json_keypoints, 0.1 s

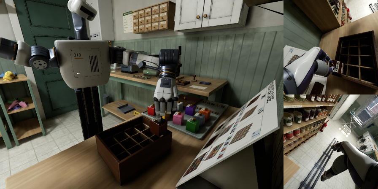R 444 -392 355, 0 0 -100, 42 -91 0, 96, tips 15 -12 123, 21 106 124, 4 106 125, -13 107 122, -28 104 102. L 641 138 149, 0 -1 -100, -71 70 -1, 1, tips 15 -35 124, 16 -58 126, 7 -44 67, -10 -41 59, -22 -40 54. Base. Camera 970 -127 376, -82 48 -32, 51 86 -1
{"right": {"points": [444.4, -392.6, 474.7, 420.0, -339.8, 354.7, 468.6, -445.1, 354.6], "thumb": [14.9, -12.0, 123.1], "index": [21.1, 105.7, 124.2], "middle": [4.0, 106.3, 125.3], "ring": [-12.5, 106.7, 121.6], "little": [-28.1, 104.4, 102.2]}, "left": {"points": [641.1, 139.4, 268.8, 633.6, 145.3, 148.7, 648.7, 130.4, 148.9], "thumb": [15.0, -34.6, 124.4], "index": [15.7, -58.1, 125.8], "middle": [6.6, -43.5, 66.5], "ring": [-9.9, -41.1, 59.5], "little": [-21.5, -39.9, 53.9]}, "base": [0.0, 0.0, 0.000]}

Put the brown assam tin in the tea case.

{"right": {"points": [444.5, -392.4, 474.7, 420.0, -339.7, 354.7, 468.7, -445.0, 354.6]}, "left": {"points": [640.6, 141.5, 241.8, 632.8, 145.4, 121.7, 647.0, 131.3, 122.0], "thumb": [15.7, -41.9, 122.5], "index": [16.7, -51.1, 123.8], "middle": [6.5, -43.4, 66.3], "ring": [-10.0, -40.8, 60.0], "little": [-21.1, -39.7, 54.5]}, "base": [0.0, -0.1, 0.000]}
